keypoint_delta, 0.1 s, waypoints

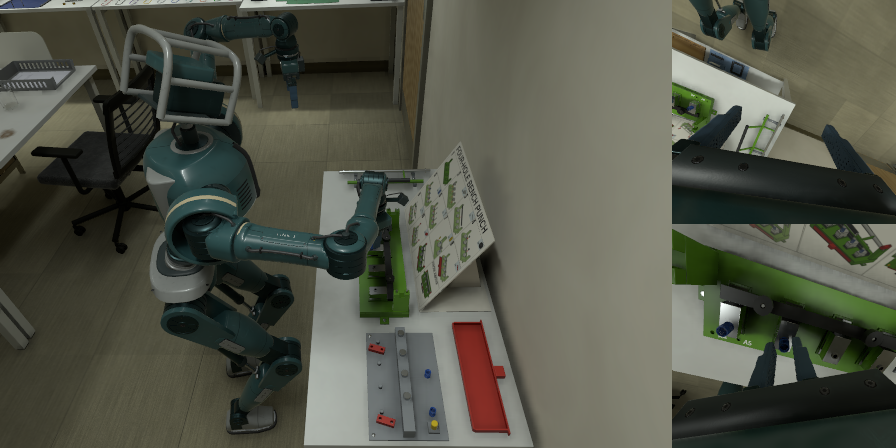R 71 925 944, 1 100 0, 48 0 -88, 23. L -162 651 1318, 0 100 0, -19 0 98, 110. Base. Camera 1007, -3 67 74, 100 4 0

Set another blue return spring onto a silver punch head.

R505484483499500500499500500 L500500500 B500500500
